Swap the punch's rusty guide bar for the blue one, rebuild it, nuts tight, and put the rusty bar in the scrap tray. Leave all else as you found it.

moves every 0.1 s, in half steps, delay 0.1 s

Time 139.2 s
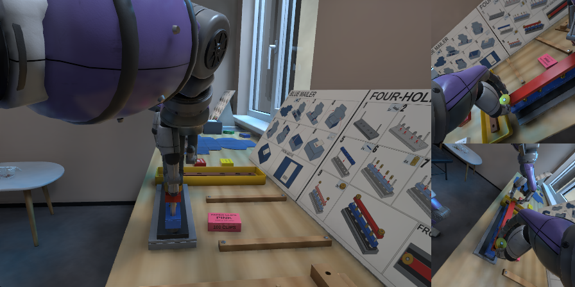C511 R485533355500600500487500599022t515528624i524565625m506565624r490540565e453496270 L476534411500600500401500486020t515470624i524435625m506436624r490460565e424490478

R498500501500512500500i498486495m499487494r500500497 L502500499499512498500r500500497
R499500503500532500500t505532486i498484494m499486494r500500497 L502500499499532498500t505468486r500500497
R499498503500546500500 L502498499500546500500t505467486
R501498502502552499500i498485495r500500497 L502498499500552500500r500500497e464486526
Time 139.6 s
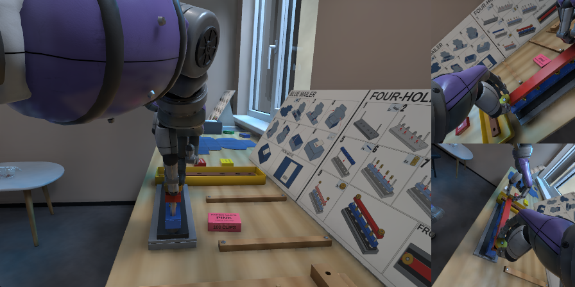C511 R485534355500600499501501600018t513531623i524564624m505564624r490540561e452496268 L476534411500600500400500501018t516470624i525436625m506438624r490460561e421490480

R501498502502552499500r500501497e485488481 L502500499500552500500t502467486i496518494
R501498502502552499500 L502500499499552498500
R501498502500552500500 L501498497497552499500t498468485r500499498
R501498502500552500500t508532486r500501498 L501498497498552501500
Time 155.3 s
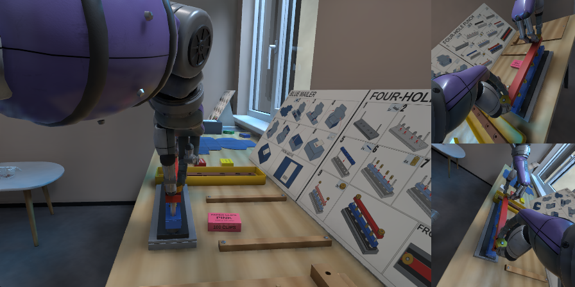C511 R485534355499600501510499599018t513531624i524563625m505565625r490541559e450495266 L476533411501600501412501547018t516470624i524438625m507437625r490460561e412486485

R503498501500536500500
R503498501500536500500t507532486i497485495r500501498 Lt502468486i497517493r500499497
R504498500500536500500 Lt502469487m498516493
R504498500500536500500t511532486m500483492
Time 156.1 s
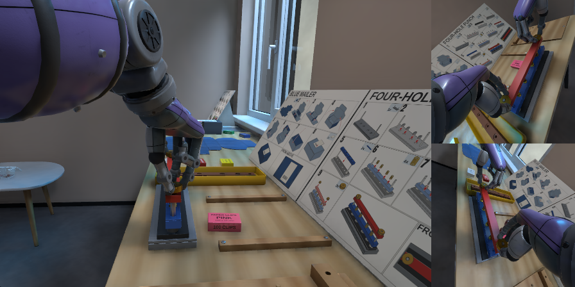C511 R484534355499600501553499585015t506532623i525561624m505564625r490543556e448495264 L476533411501600501412501547018t516470624i524438625m505437625r490458557e413486485

R507498496500516500500t519530487
R505498497500516500500i496487495m500485493
R500498500499514498500 Lt502470487
R498498501500514500500i496484494m500488494e504494503
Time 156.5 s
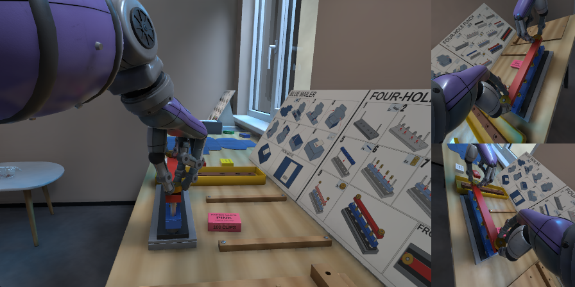C511 R486534355500600502562499579015t510533623i525564625m505562624r490543556e448496264 L476533411501600501412501547018t516470624i524438625m505437625r490457556e412486485

R497498504500522500500
R497498504500530500500t516530486i496482493m500488495
R497498504500534500500 Lt501469487i497517493m500516493
R497498504498534501500t518530486i496481493
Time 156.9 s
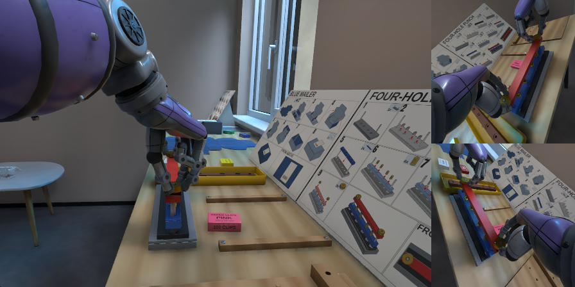C511 R486534355500600502574499567014t509533623i524564625m506560624r490543556e448496265 L476533411501600501412501547018t516470624i524438625m505437625r490457556e412486485

R499498503498528501500
R495496507501518502500t518529487m500495498
R493496508501512502500
R493498508500512500500t518528488i498482494m500497499
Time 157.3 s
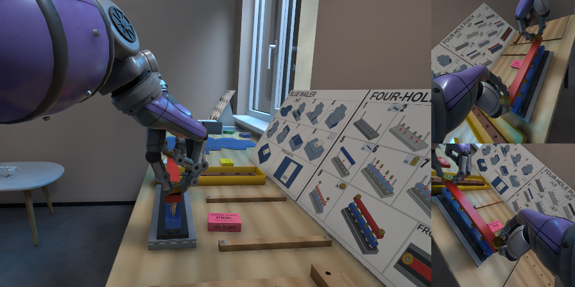C511 R486534354500600501585500552011t510534623i522564625m506556622r490543556e450497267 L476534411501600501412501547017t516471624i525439625m505438625r490457556e412486485

R494498510500512500500t518526489i498483494m500498499
R494496510500510500500t518524489 Lt501469487i496515494m501514493
R494498510501506502500t517523490i499484494m500499499
Rt517522491
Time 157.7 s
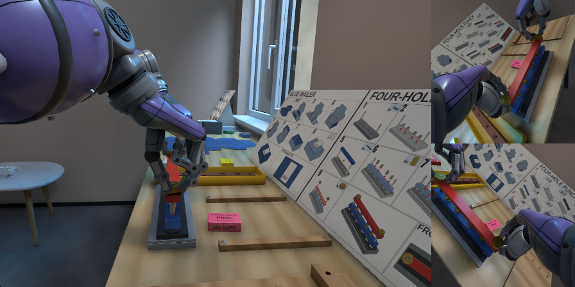C511 R486534353500600501589499546010t510535623i522564625m506556622r490543556e451498268 L476534411501600501412501547018t516471624i523439625m506437625r490457556e412486485

Rt517521491i499485494m499500500
hold
R499500503500500500500t517521492m500501501 Lt501468486i498517493m498515493
Rt516520492m501497498
hold
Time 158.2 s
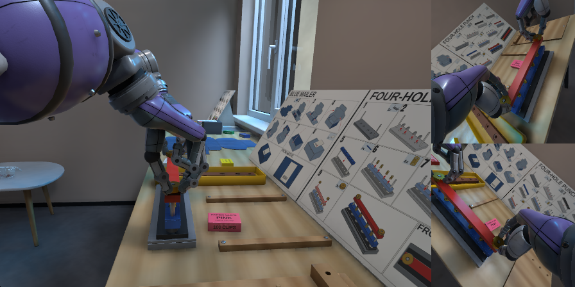C511 R486534353500600501589500546011t512535623i524564625m505557623r490543556e451498268 L476533411501600501412501547018t516471624i523438625m506437625r490457556e412486485

hold
R501500502500500500500
hold
R499500503
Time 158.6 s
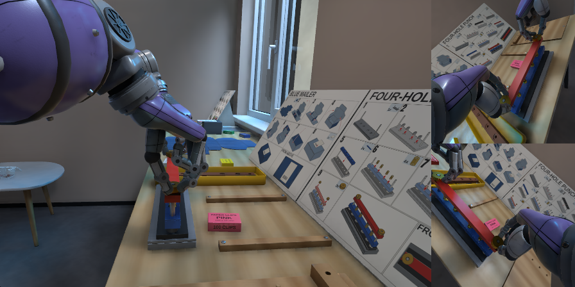C511 R487534353500600501589499546009t513535623i524564625m506554620r490543556e450498267 L476533411501600501412501547018t515470624i523438625m505437625r490457556e412486485

hold
R500500500
hold
Rt513519493m500500501
hold
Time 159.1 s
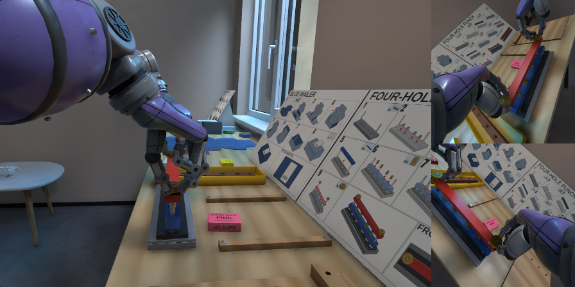C511 R487534352500600501589499546008t516535623i523563624m506554620r490543556e450498267 L476534411501600501412501547018t515470624i523438625m505437625r490457556e413486485

Rt509518493i498487496
hold
Rt506512496i499492498 Lt500478493i498511497m500510496
Rt501503499i500499499 Lt500495499i500503499m500503499
Rt500499500i501501500m500501500 Lt500501500i500499500m500499500
R498500508t501499500i501502500m500502500 Lt500501500i500499500m500499500
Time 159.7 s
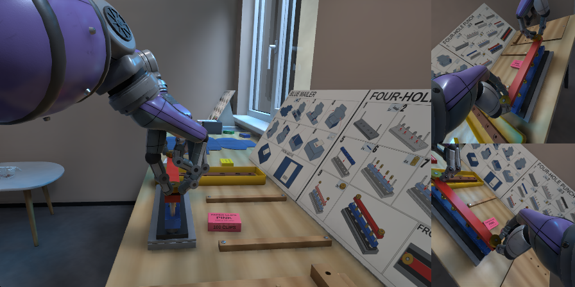C511 R487534352500600501589499545008t517535623i522562624m506554621r490543556e450497267 L476533411501600501412501547019t515471624i523438625m505437625r490457556e412486485

Rt502499500i501502500m500503500 Lt500501500i500498500m500498500
Rt502499500i500502500m500503501 Lt500502500i500498500m500498500
Rt502493500i500508500m500510502r500499502 Lt500506500i500493500m500493500r500501502
Rt502486500i500513500m500515502r500499505 Lt499509500i500490500m500491500r500501505
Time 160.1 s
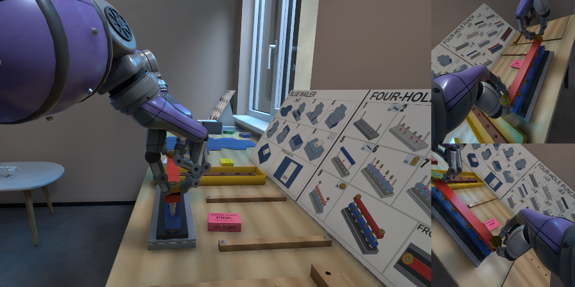C511 R487534353500600501589499546015t515531624i523566624m506557622r490543556e450498267 L476533411501600501412501547025t516474624i524435625m505434625r490457556e412486485

Rt502485500i501511500m500514502r500499506 Lt499506500i500492500m501493500r500501506
Rt500490501i501504501m500509502r500499506 Lr500501506
Rt499498501i501499501r500499505 Lr500501505
Rt499502501i500497501m500502501r500499504
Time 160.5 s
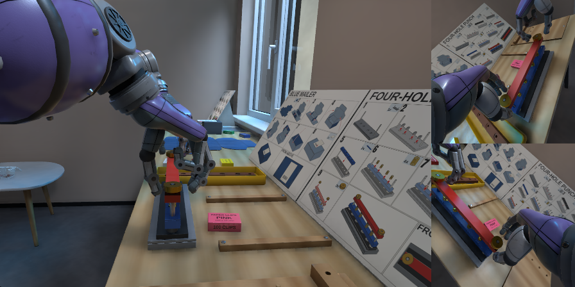C511 R487534353500600501589499546043t516517624i524577625m506572624r490541562e450498267 L476533411501600501412501547040t515481624i524426626m506426625r490459562e412486485

R499498503t499504500i500497500m500500501 L500496500t500499500i500501500m500501500r500501502
R496486509t499505500m500498500 L500488500t500498500
R491476514t499502500m500499500 L500480500r500500501
R494474510i500499500 L500476500
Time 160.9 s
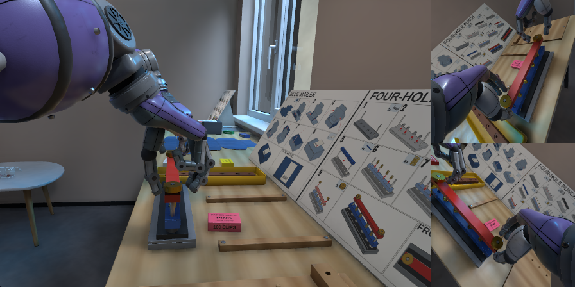C511 R486533354500600501589500546039t515520625i524574625m506573626r490540566e451498268 L476532411501600501412501547039t515480624i524426626m506426625r490460566e412486485

R497478504 L500478500
R500488500501498502500
hold
R500500500500500500500
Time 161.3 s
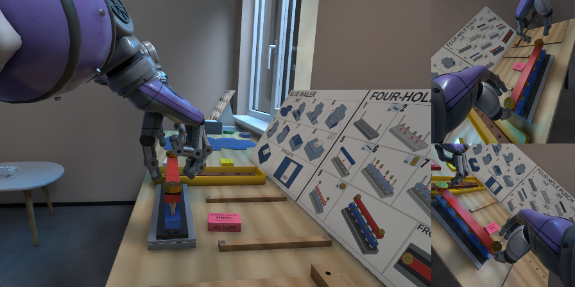C511 R485528355500600501589500546037t515521625i524573625m506573626r490540566e453496269 L476528411501600501412501547038t515479624i524427626m506427625r490460566e413484485

R500500500
L500498500
L500500500
R498506501 L502506499
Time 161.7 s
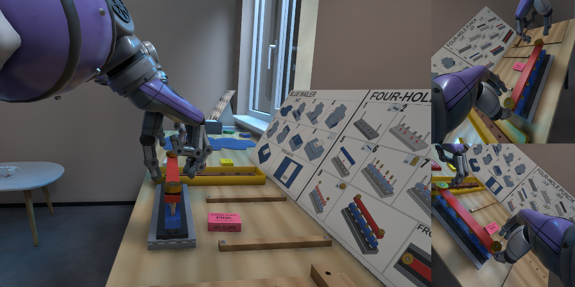C511 R485528355500600501589500546037t515521625i524573625m506573626r490540566e453496269 L476528411501600501412501547038t515479624i524427626m506427625r490460566e413484485

R496512502 L502512499
R498518501 L500516500
R500518500 L500518500
R500518500 L500518500
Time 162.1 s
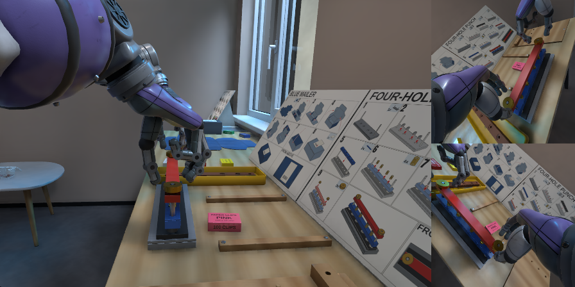C511 R485530355500600501589500546037t515521625i524573625m506573626r490540566e452497269 L476530411501600501412501547038t515479624i524427626m506427625r490460566e413485485

R500512500500490500500 L500514500
R500506500500458500500
R500502500500428500500
R500500500502414499500
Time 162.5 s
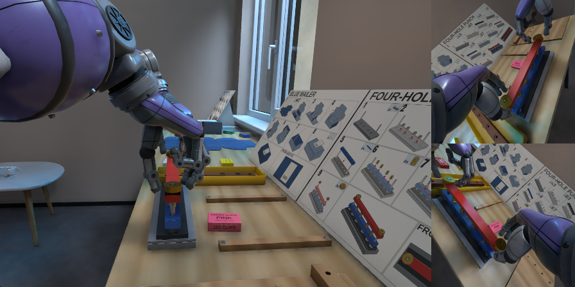C511 R485533355499600500578500563037t515521625i524573625m506573626r490540566e449497266 L476533411501600501412501547038t515479624i524427626m506427625r490460566e413487485

R502500499502412499500
R502498499502412499500
R503498501502414499500
R501498502502412499500e529500528
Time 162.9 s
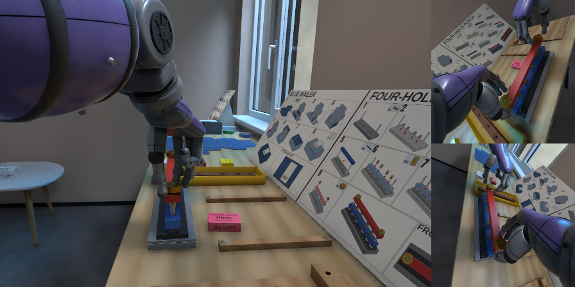C511 R485533355500600500533500594037t515521625i524573625m506573626r490540566e449495265 L476533411501600501412501547038t515479624i524427626m506427625r490460566e413487485

R500500500502424499500
R500498500502452499500
hold
hold
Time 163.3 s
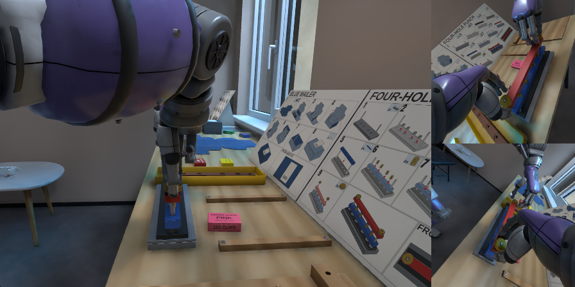C511 R485533355500600502482498598037t515521625i524573625m506573626r490540566e453496270 L476533411501600501412501547038t515479624i524427626m506427625r490460566e413487485

hold
R500502500 L500502500
R502504499t500504500i500497500m500497500 Lt500498500i500503500m500503500
Rt500509500i500491500m500491500 L498502501t500492500i500509500m500508500
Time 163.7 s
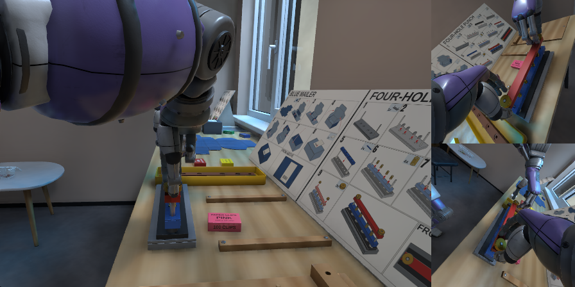C511 R485533355500600501481499598037t515521625i524573625m506573626r490540566e454496270 L476533411501600501412501547038t515479624i524427626m506427625r490460566e413487485

Rt500513500i500488500m500487500 Lt500488500i500512500m500512500
Rt500505499i500497499m500497499 Lt500489500i500508500m500511500
Rt502516495i499493498m500494497r500500498 Lt501493498i499503499m500503499r500500499
Rt503528489i498488496m499488494r500500497 Lt502481493i498508496m500507495r500500497
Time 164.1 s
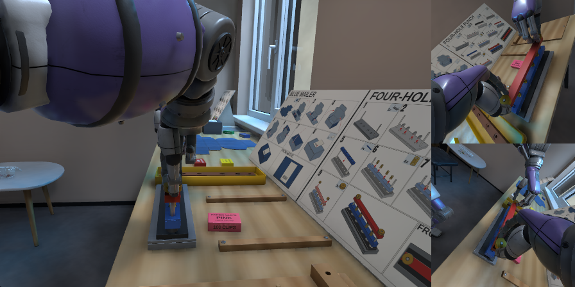C511 R485534355500600501481499598021t515529624i524565625m506565625r490540566e454496270 L476533411501600501412501547021t515472625i524436626m506436626r490460566e412487485

Rt504534485i497484494m499484493 Lt503469486i498514494m499513492
Rr500500497 Lt503468486i498515494m499514493r500500497
R498498501500502500500t505533486i498483494m500484493r500500497 Lt503468487i498516495m499516494r500500497
R498498501500514500500t506533486i498483494 L503498501r500500497
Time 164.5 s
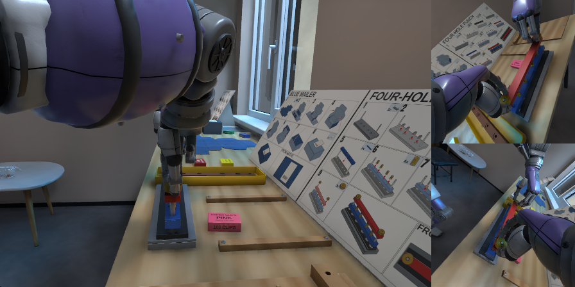C511 R485534355500600501481499598018t513531624i523564625m506564625r490540562e454496270 L476534411501600501412500547018t516469624i524437625m505436624r490460563e412487485

R498498501500528500500r500500497 Lr500500497
R498498501500534500500t507533485 Lt502468486m500515493r500500497
R500498500500534500500
R500498500501536502500t510533485m498483492r500501498 Lr500499498
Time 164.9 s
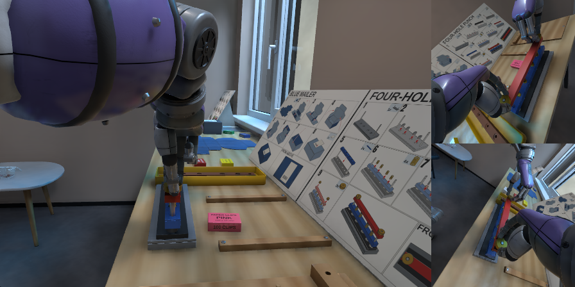C511 R485534355500600501503499600018t510531624i524563625m508565625r490540559e451496267 L476534411501600501412501547018t516470624i524438625m505437625r490460558e412487485

R503498501500536500500
R504498500500536500500
R504498500500536500500t510533485i497487495m498481491r500501499 Lr500499499
R504498500500536500500
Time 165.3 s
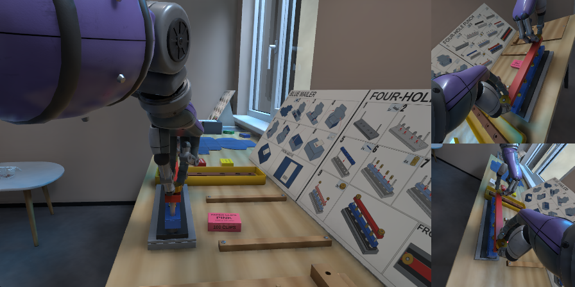C511 R484534355499600501525499597017t510531623i524561624m507566625r490542557e449495265 L476533411501600501412501547018t516470624i524438625m505437625r490459557e412487485

R506498499500536500500t513533485r500501499e496490493
R506498499500528500500 Lr499499499
R506498499499518498500t516532485i497487495r500501499
R506498499499514498500
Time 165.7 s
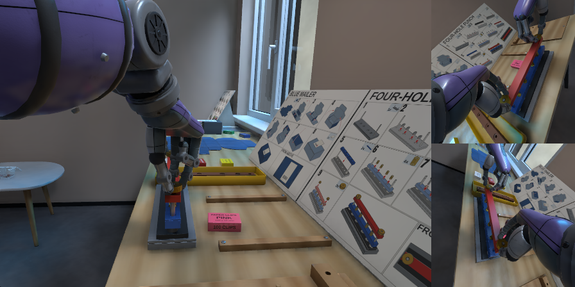C511 R484534355499600502545499589016t508532623i524561624m505565625r490543556e448494263 L476533411501600501412501547018t516470624i524437625m505436625r489457556e412487485

R506498499499514498500
R500500500500498500500t518533485
hold
R503500501
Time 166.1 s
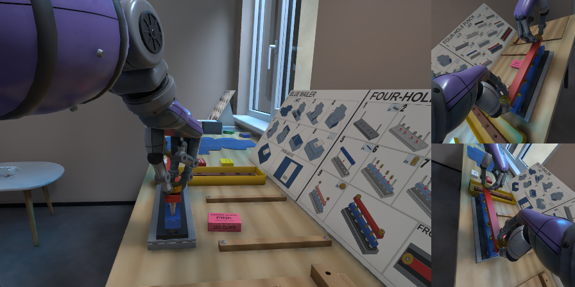C511 R484534355499600502545499589016t509532623i524561624m505565625r490543555e448494263 L476534411501600501412501547018t516470624i524438625m505437625r489457556e412487485

hold
Lt501468486
Rt514526490i497490497m500485494 Lt500476491i498512496m500512495
Rt505509498i499497499m500495498 Lt500491498i499504499m500504499
Rt500499500i500501500m500501500 Lt500501500i500499500m500499500
Rt500499500m500501500 Lt500501500i500499500m500499500
Rt501499500i500502500m500502500 Lt500501500i500498500m500498500
Rt501499500i500503500m500502500 Lt500501500i500498500m500498500
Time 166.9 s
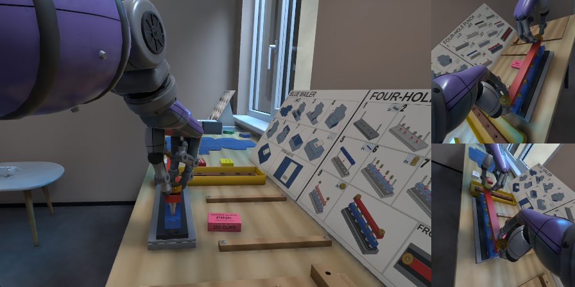C511 R484534355499600502546499589021t508529624i525562624m505567625r490543555e448494263 L476533411501600501412501547022t516473624i524436625m505435625r489457556e412487485

Rt502494500i500506500m500505500r500499502 Lt500505500i500494500m500495500r500501502
Rt505490500i500511500m501507500r500499505 Lt499508500i500493500m500493500r500501505
Rt505492501i499509501m501504500r500499505 Li500494500r501503506
Rt504497501i499504501r500499505 Lt499503500m501497500r501502506
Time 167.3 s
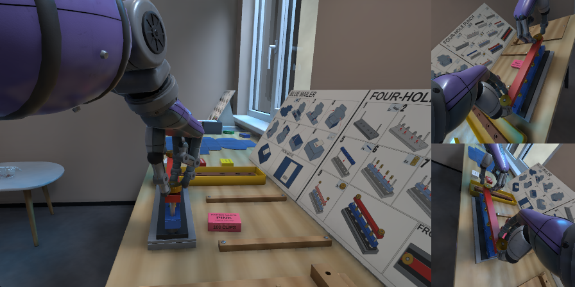C511 R484534355499600502546499589032t511523624i525569625m505572625r490542558e448494263 L476533411501600501412501547032t516477624i524430625m506430625r489458558e412487485

Rr500499505 Lr500501505
Rt501501500m501500500r500499504 Lt500499500
R500496500r500499503 L500498500r500500502
R500478500r500499502 L500480500
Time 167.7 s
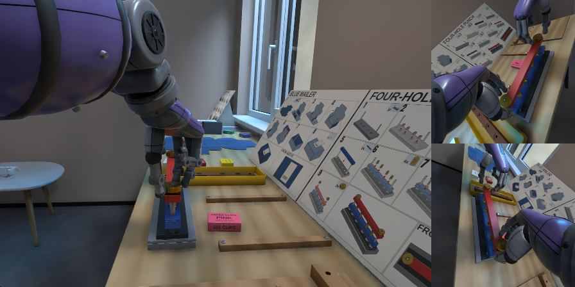C511 R484534355499600502546499589038t514520625i524573626m506573625r490541564e448494263 L476533411501600501412501547038t515480624i524427625m506427625r490460565e412487485

R501458497500502500500t500498500i500503500m500502500 L499460503t500502500i500497500m500497500
R501442486500508500500t500492500i500508500m500508500 L497440515500498500500t500508500i500492500m500492500
R505436470500514500500t500488500i500512500m500512500 L496432534500494500500t500512500i500488500m500488500
R508444451498522501500 L492442566500490500500
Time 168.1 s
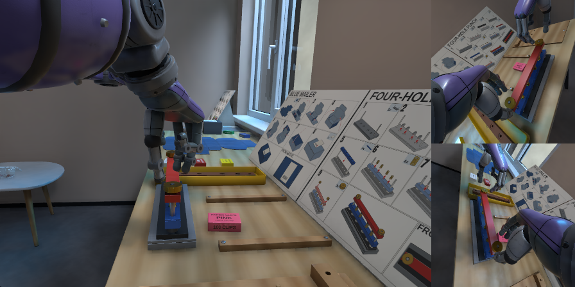C511 R485524353500600502549499587047t514516625i524578626m507578625r490540566e447490262 L476524413501600501411501546047t515484624i524422625m507422625r490460566e410482487

R510462438498530501500 L490460587499486503500
R511476431497534499500 L488474592499486503500
R511482428497534499500 L490480583500488500500
R511488435500530500500 L493488558500492500500
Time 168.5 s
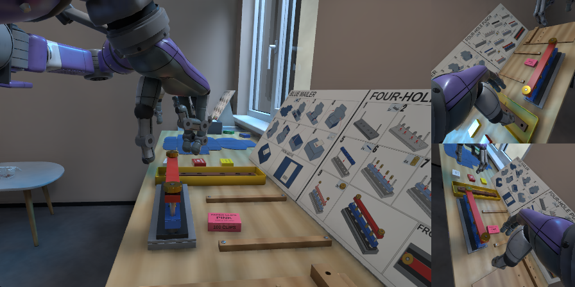C511 R487517342500600501565500576062t514509624i524585626m507585625r490540566e441486256 L474516429500600500408500538062t515492624i524415625m507415625r490460566e399480491

R509490445500526500500 L497494536501494502500
R508494460498520501500 L499498519501496502500
R505496475498514501500
R503498489
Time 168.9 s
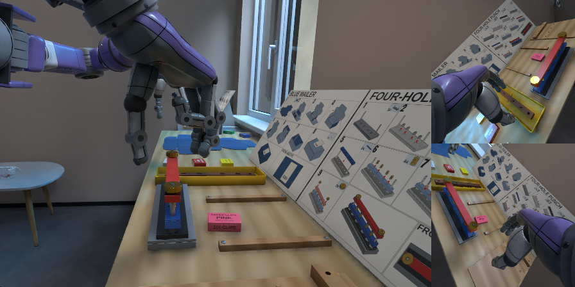C511 R489515330500600500578500562062t514508624i524585626m507585625r490540566e433483251 L472514437500600500406500534062t515492624i524415625m507415625r490460566e392479492

hold
hold
hold
hold
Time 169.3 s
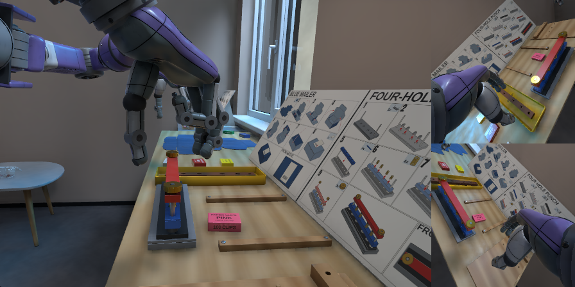C511 R489514329500600500580500560062t514508624i524585626m507585625r490540566e433483251 L472514438500600500406500534062t515492624i524415625m507415625r490460566e392479492

hold
hold
hold
hold
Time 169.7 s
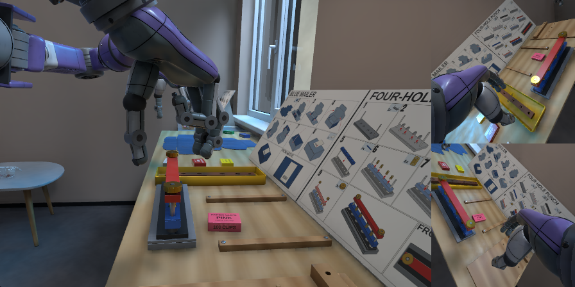C511 R489514329500600500580500560062t514508624i524585626m507585625r490540566e433483251 L472514438500600500406500534062t515492624i524415625m507415625r490460566e392479492

hold
